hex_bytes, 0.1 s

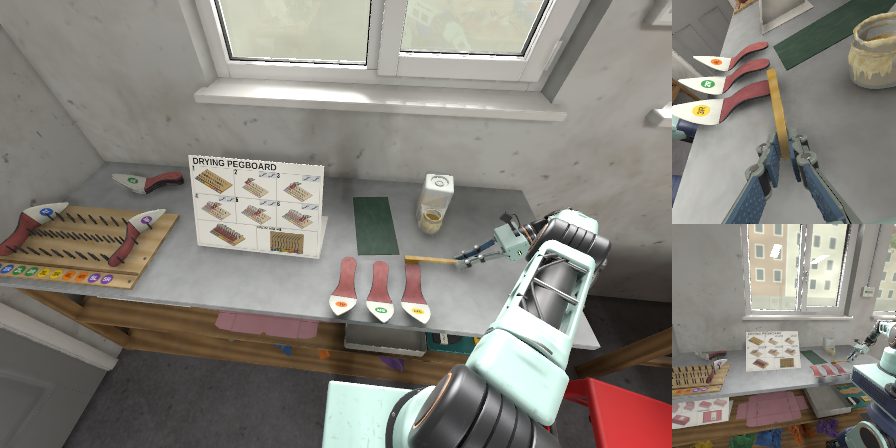R 393 727 481, -79 61 -4, 10 19 98, 13. Base. Head 6 49. Camera 757, 0 75 66, 100 0 0

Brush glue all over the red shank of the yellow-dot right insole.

82076B7EC791809779EFC800800800800800
